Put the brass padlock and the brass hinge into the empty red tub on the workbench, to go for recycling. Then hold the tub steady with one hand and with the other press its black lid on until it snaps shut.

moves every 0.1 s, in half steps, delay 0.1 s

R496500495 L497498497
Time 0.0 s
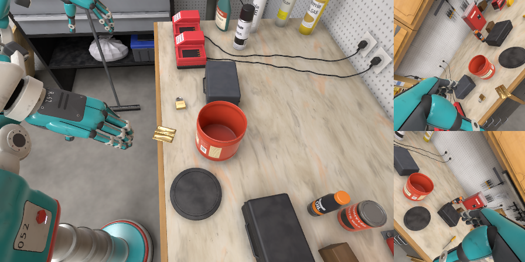C559 R472570285500600500599500514064t510492581i514569582m503570583r492570580l481569568e437562239 L449576352500600500401500487064t510508581i514431582m503430583r492430580l481431568e396579343

L497500500
L494504511497496497500
R497500497 L488512529493492492500
L484524549488488486500
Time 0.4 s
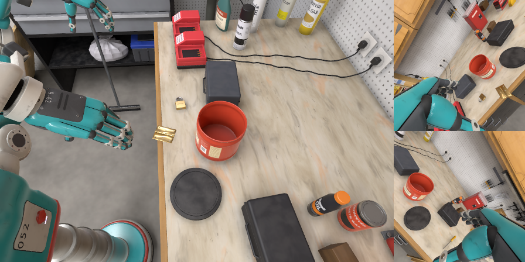C559 R472570285500600500599500514064t510492581i514569582m503570583r492570580l481569568e437562239 L449577354501600498401501485064t510508581i514431582m503430583r492430580l481431568e396579344

L484538567484486485500
L488556577478484484500e498558525
L498576576476484484500e504568526
L515594566475488487500e520580525
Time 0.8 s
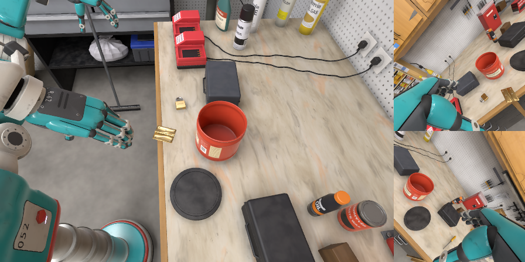C559 R472570285500600500599500514064t510492581i514569582m503570583r492570580l481569568e437562239 L446587369513598485404509474064t510508581i514431582m503430583r492430580l481431568e394590349

L539608551475494490500e545582521
Re501502507 L569612527478502493500e562578513
L592608499483510499500e576568502
L614588466493520501500
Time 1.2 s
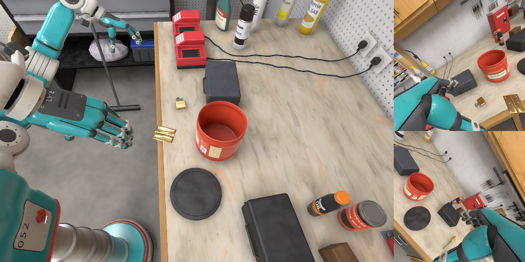C559 R472570285500600500599500514064t510492581i514569582m503570583r492570580l481569568e437563239 L458610379520593468405510470064t510508581i514431582m503430583r492430580l481431568e402607353

L627564439501526502500
L630536418513528502500
L624508405520530501500
L610484401527530500500
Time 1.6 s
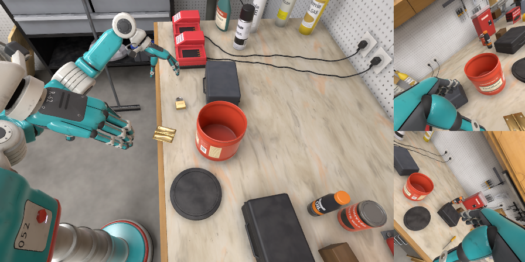C559 R472570285500600500599500513064t510492581i514569582m503570583r492570580l481569568e437562238 L486622366512594469401509489064t510508581i514431582m503430583r492430580l481431568e423615349

L591468407533528498500
L571460414533524495500
L551460428529518493500
L535466446523514496500
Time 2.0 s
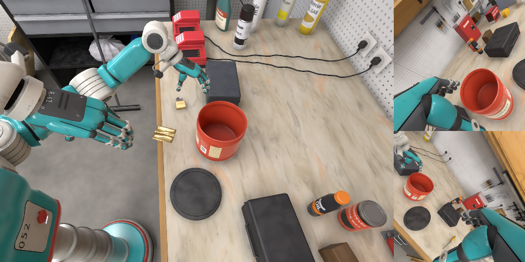C559 R472570285500600500599500514064t510492581i514569582m503570583r492570580l481569568e437562239 L505616348509599489401510510064t510508581i514431582m503430583r492430580l481431568e440609339

L518476463516508497500
L506488479509504498500
hold
hold
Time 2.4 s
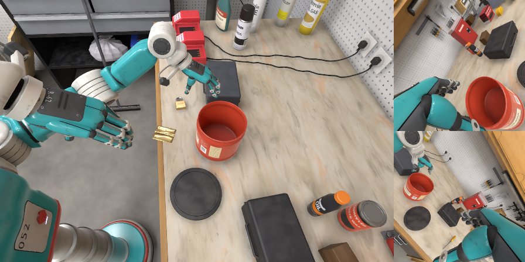C559 R472570285500600500599500514064t510492581i514569582m503570583r492570580l481569568e437562239 L509612342510599499402510517064t510508581i514431582m503430583r492430580l481431568e445605334

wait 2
L496498495
L496500495
R499508496e508514506 L496508495e502504499
R499524496e512532505 L495522497e505520496
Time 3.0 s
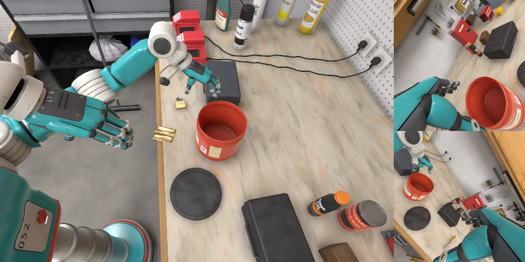C559 R472570285500600500599500514064t510492581i514569582m503570583r492570580l481569568e437562239 L509612342510599498402510517064t510508581i514431582m503430583r492430580l481431568e445605334

R497538497e514546504 L495536497e508538493
R496550495e517550498 L496548495e509552495
R496554495e519550494 L496554495e506556498
R498548494e514548498 L496548495500500500500e506550498
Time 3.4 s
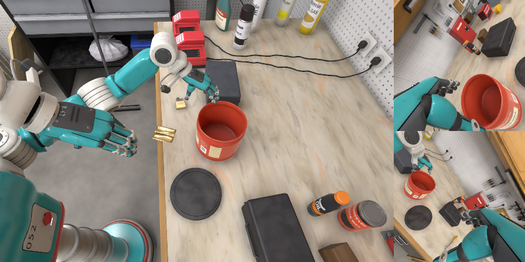C559 R472577285500600500599500514064t510492581i514569582m503570583r492570580l481569568e440570238 L509619342510599498402510517064t510508581i514431582m503430583r492430580l481431568e445613334

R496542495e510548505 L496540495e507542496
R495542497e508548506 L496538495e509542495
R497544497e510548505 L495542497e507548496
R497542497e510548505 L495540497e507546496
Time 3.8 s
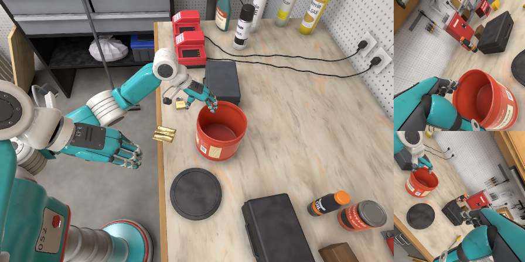C559 R472587285500600500599500513064t510492581i514569582m503570583r492570580l481569568e442580238 L510629342510599498402510517064t510508581i514431582m503430583r492430580l481431568e446624334

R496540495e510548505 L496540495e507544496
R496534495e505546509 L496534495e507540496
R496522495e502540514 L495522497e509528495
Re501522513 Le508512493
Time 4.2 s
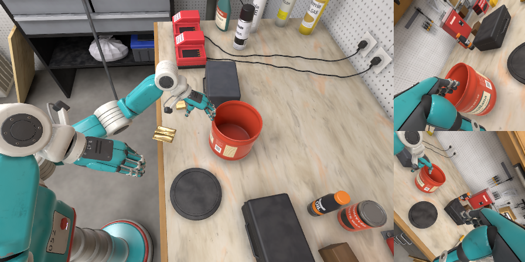C559 R472596285500600500599500513064t510492581i514569582m503570583r492570580l481569568e443589238 L509638342510599498402510517064t510508581i514431582m503430583r492430580l481431568e447634334

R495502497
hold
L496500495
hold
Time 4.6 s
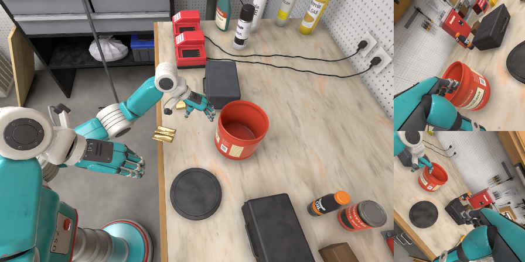C559 R472597285500600500599500514064t510492581i514569582m503570583r492570580l481569568e443592239 L509639342510599498402510517064t510508581i514431582m503430583r492430580l481431568e448636333

L502500496500498497500t500498501i500502501r500504500l500503501
L517504498499494490500t500492502i500504501m500502500
L535506501498490480500t500495501i500505501m500505500r500505500l500503501
L551510503498488473500t500495500i500505500m500505500r500505500l500505503
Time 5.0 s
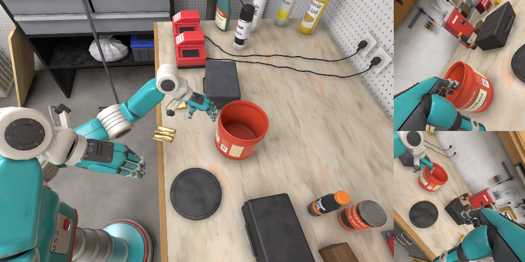C559 R472597285500600500599500514064t510492581i514569582m503570583r492570580l481569568e443592239 L512639342515599498402515514061t510503583i514434583m503431583r492433580l482434569e448636333

L555518502498488473500t500491499i500511499m500512500r500512500l500510503
L545534503498490483500t500494500i500506500m500506500r500504500l500507503
L530546501499492496500t500494500i500502500m500503500r500504500
L514548498500496506500t500496500i500505500m500505500r500505500l500505500
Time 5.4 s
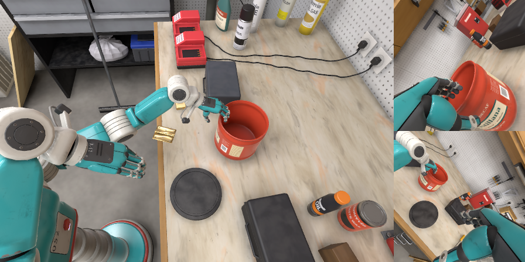C559 R472597285500600500599500513064t510492581i514569582m503570583r492570580l481569568e443592239 L524645344530595498405530506044t510495582i514443583m503441583r492442580l481442572e451638330

L503540497501498507500i500504500r500505500l501504500
L496522495501500504500t500497500i500504500m500505500r500505500l500503500
Lt500499500r500503500l500501500
Lt500491499i500505500m500502500
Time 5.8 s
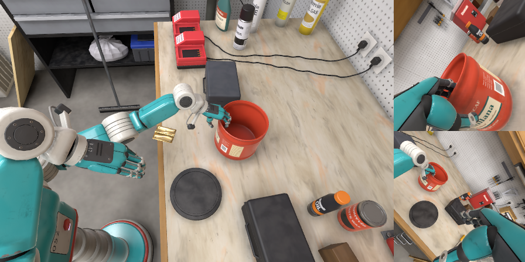C559 R472597285500600500599500513064t510492581i514569582m503570583r492570580l481569568e443592239 L526652344526597499404526505036t510492582i514447583m503446583r492447580l482446572e452637327

Lt500496500i500505500m500505500r500505500l500503500
Lt500496500i500506500m500505500r500505500l500504500
Lt500496500i500506500m500505500r500505500
Li500506500m500505500r500505500l500503500
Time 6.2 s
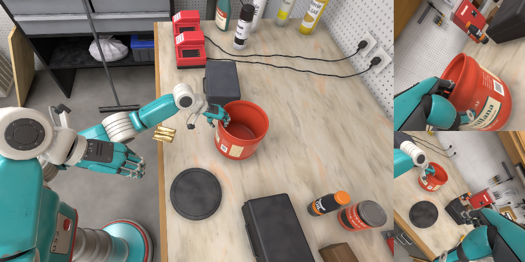C559 R472597285500600500599500514064t510492581i514569582m503570583r492570580l481569568e443592239 L526652344526597499404526505025t510486582i514453583m503451583r492452580l482450572e452637327

Lt500496500i500506500m500505500r500505500l500504500
Lt500496500i500506500m500505500r500505500l500504500
Lt500496500i500506500m500505500r500505500l500505500
Lt500496500i500507500m500505500r500505500l500506500
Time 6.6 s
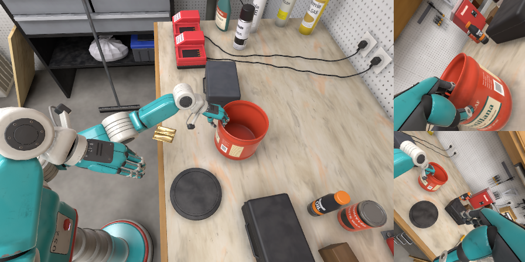C559 R472597285500600500599500513064t510492581i514569582m503570583r492570580l481569568e443592239 L526652344526597499404526505014t510481582i514460583m503457583r492458580l481455572e452637327

Lt500496500i500507499m500505500r500505500l500506500
Lt500495500m500506500r500506500l500506500
Lt500499500i500502499m500506500r500506500l500506500
Lt500500499m500506499l501506500
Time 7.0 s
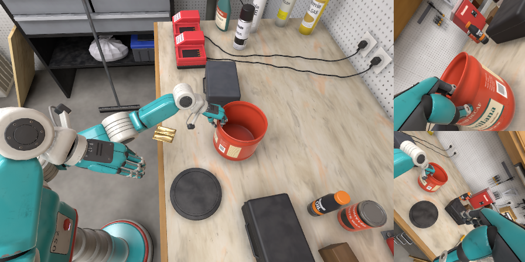C559 R472597285500600500599500513064t510492581i514569582m503570583r492570580l481569568e443592239 L526652344526597499404526505006t510480583i514465583m503463583r492465581l481461573e452637327

Lt500490497i499506498m500501499r500505500l501502499
Lt501481493i499510496m500501498l501502499
Lt502475489i499514494m500502498
Lt502478490i499513494r501504498l500501500
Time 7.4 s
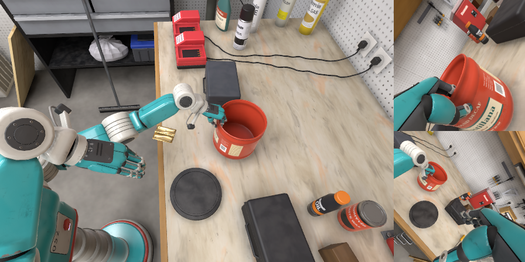C559 R472597285500600500599500513064t510492581i514569582m503570583r492570580l481569568e443592239 L526652344526597499404526505002t511478582i513465583m503467581r491469581l482464572e452637327

Lt501484494i500510496m500500499
hold
Lt500484494i498508497m500499500
Lt499482493i496507497
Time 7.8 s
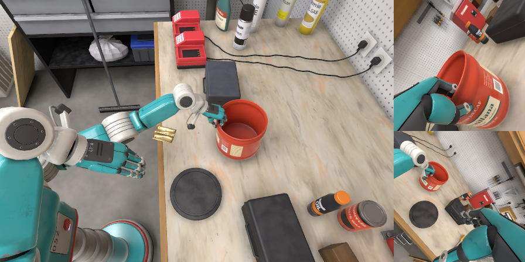C559 R472597285500600500599500513064t510492581i514569582m503570583r492570580l481569568e443592239 L526652344526597498403526505002t512479583i517468582m503467580r491470581l482465572e452637327

hold
hold
L472498493501502507500l501502499
L450496488500502516500
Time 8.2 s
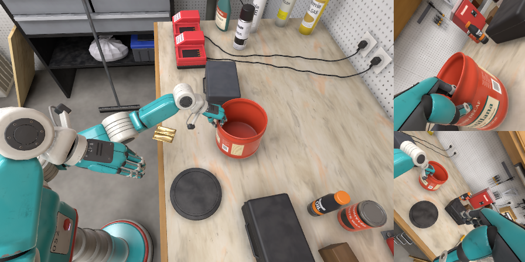C559 R472597285500600500599500513064t510492581i514569582m503570583r492570580l481569568e443592239 L525652344525597498403525505002t511478582i514466583m503467581r491470581l481465572e452637327

L436498487502502514500
L431498488501502510500t500481492i499509496m500501500l499500500
L428498488t501480491i499511495
L430498487t501478490i499511495m500502500r501504498
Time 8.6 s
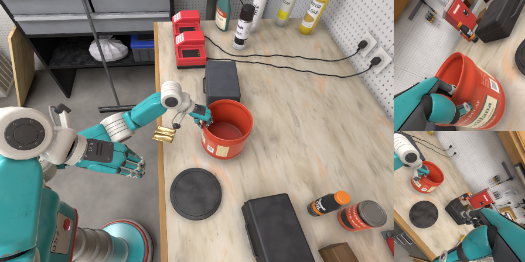C559 R472597285500600500599500514064t510492581i514569582m503570583r492570580l481569568e443592239 L512652342516599499401516507001t511478582i514466583m503467581r491470581l481466572e447647334

L430498487m500501499l501501500
L433498490
L441498490
L452498491t500484493i499509496m500501500r501503498
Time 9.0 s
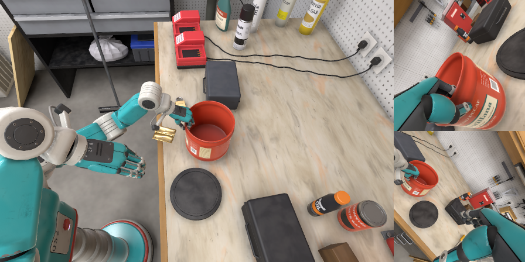C559 R472597285500600500599500514064t510492581i514569582m503570583r492570580l481569568e443592239 L498652340516599499401516506000t511477582i514466583m503468580r491470581l482466572e437655340

L471498494t500494498i500503499r500501499
Lt500501500i500499500m500499500r500499500l500499500
Lt500503500i501497500m500496500r500496500l500496500
Lt500504500i500495500m500494500r500495500l499494500
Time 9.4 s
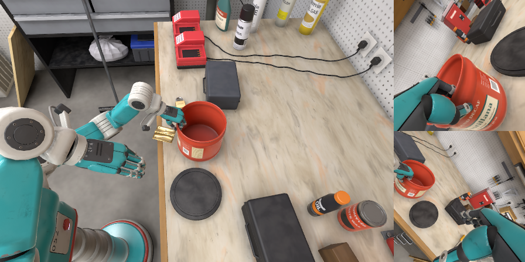C559 R472597285500600500599500513064t510492581i514569582m503570583r492570580l481569568e443592239 L493652340516599499401516507003t511479582i513465583m503468580r491469581l482466572e433657342

Lt499516500i501479500m500483502r500479500l500482500
Lt499513500i501483500
Lt499508499m500486501r501487500l501488500
Lr501493499l501494499
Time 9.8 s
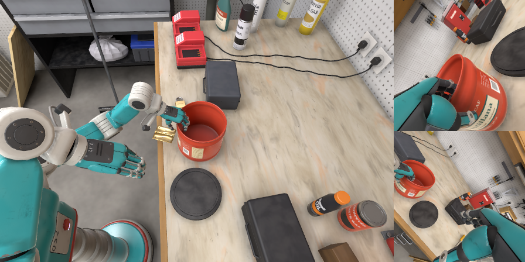C559 R472597285500600500599500513064t510492581i514569582m503570583r492570580l481569568e443592239 L494652340516599499401516507032t510492583i514448583m502452582r491451581l481449572e433657342

hold
Ll500498500
Lm500499501
L497494497t500502501i500497500m500497501r500497500l500497500
L497470497l500498500
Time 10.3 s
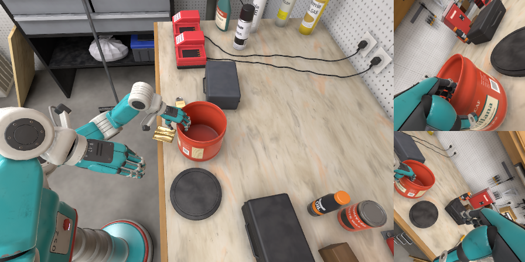C559 R472597285500600500599500513064t510492581i514569582m503570583r492570580l481569568e443592239 L494652340516599499401516507036t510492582i514446583m502446582r492446580l482444572e433657342

L497444497t500504500i500496500m500497500r500496500l500497500
L497438497i500498500
L496446495t500502500
L496468495
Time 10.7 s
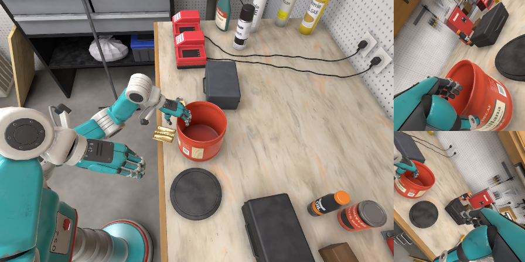C559 R472597285500600500599500513064t510492581i514569582m503570583r492570580l481569568e443592239 L494643340516599499401516507043t510496582i514443583m502443583r492442580l481441572e437651342

L497488497
hold
hold
hold
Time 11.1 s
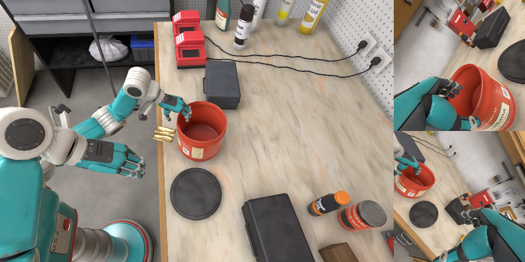C559 R472597285500600500599500514064t510492581i514569582m503570583r492570580l481569568e443592239 L494639340516599499401516507044t510496582i514442583m502443583r492442580l481441572e438648341

hold
L496498495
hold
L496498495
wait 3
Lt500501500i500498500m500499500r500501500
Lt500505500i501494500m501496500r500510498l501505501
Lt500509500i501491500m501492500r501527486l503521498
Lt500510499i501492500m501490500r502529473l505533484
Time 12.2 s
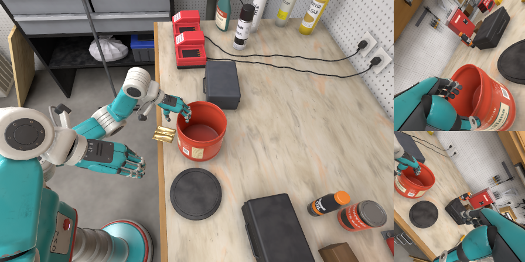C559 R472597285500600500599500513064t510492581i514569582m503570583r492570580l481569568e443592239 L493639339516599499401516507048t510498582i514440583m503441583r492445580l482442572e438648341

Li501494499m501492500r502520470l503526471
Lr501507480l501511471
Lr500501491l500501483
Lr500500496l500499494
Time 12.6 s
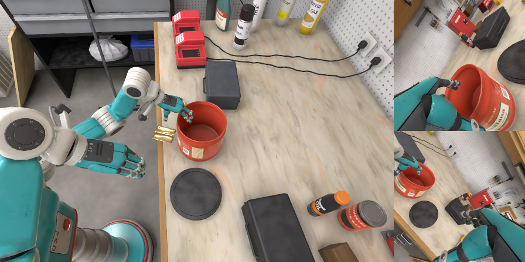C559 R472597285500600500599500513064t510492581i514569582m503570583r492570580l481569568e443592239 L493639339516599499401516507064t510507581i515432583m504431583r494474549l486475546e438648341

L497498503i500499500r500499497l500500498
L496496522504496502500
L495494549505492503500t500497501
L495492573510488505500t500499500m500501499
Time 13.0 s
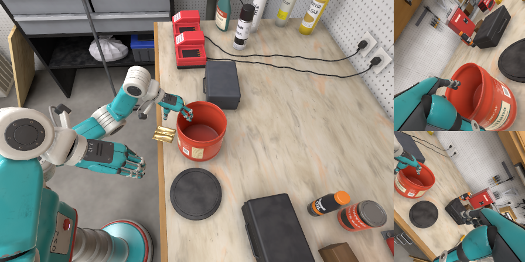C559 R472597285500600500599500513064t510492581i514569582m503570583r492570580l481569568e443592239 L493638342515599500401515506064t510508581i515432583m504431583r493473544l486474540e438647342

L493496589511486506500t500498501m500499500
L493512592512484508500t500493502i500502501m500503501r500500499l501500499
L494532587514484507500t500499500m500502500
L493552578514484507500t500494501m500503500
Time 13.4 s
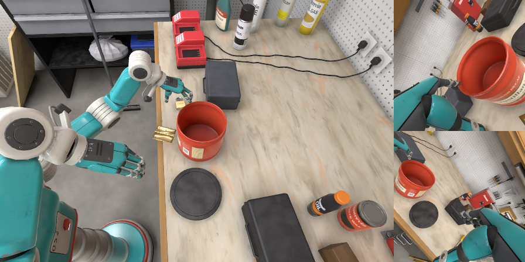C559 R472597285500600500599500514064t510492581i514569582m503570583r492570580l481569568e443592239 L492639360510599508401510497064t510504582i515432583m504431583r493473544l486474540e436642344

L496568568512484508500t500502499i500501500
L495578561511484506500t500496501i500502501m500502500
L495582555512484505500t500502500i500500499m500499500r500500501
L494580548512486505500t500502500m500500499
